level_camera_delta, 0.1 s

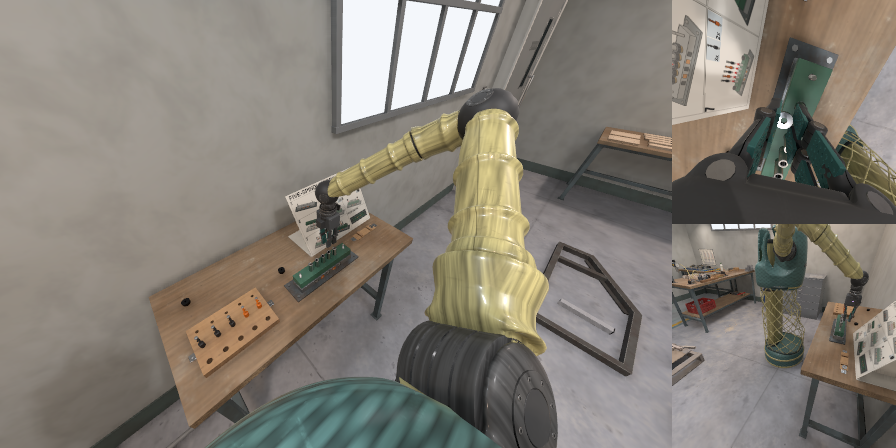R -29 653 675, 0 100 0, 68 0 -73, 18. Base. Camera 1607, 0 64 77, 100 0 0

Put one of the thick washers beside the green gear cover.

R469495463499500501482 B500500500
